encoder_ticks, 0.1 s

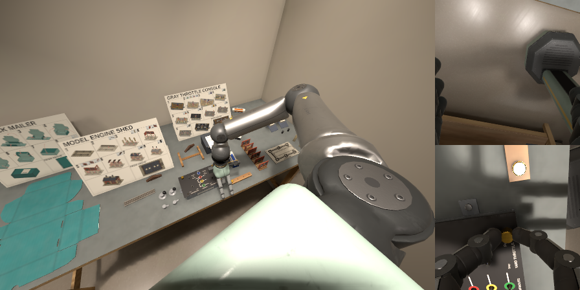R joints 82 52 -112 115 -66 -17 -16, 409 -263 56, 0 -1 -100, -97 24 0, 9, tips 0 -15 144, 23 95 136, 0 12 146, -23 95 136. L joints 12 146 -25 128 -48 38 -146, 317 483 384, 0 0 -100, 0 -100 0, 126, tips 0 76 145, 23 -74 147, 0 -74 147, -23 -74 147. Torso joints 865. Base. Head -34 49. Camera 118 -44 739, 54 -37 -75, -57 -82 0
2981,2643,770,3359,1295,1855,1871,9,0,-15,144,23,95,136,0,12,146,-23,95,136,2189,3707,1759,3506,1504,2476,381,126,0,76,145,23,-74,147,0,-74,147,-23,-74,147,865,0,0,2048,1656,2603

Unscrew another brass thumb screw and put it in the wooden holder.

3011,2632,728,3361,1316,1868,1543,0,0,-8,142,23,89,140,0,2,142,-23,88,140,2189,3706,1758,3506,1504,2476,381,126,0,76,145,23,-74,147,0,-74,147,-23,-74,147,865,0,0,2048,1656,2603
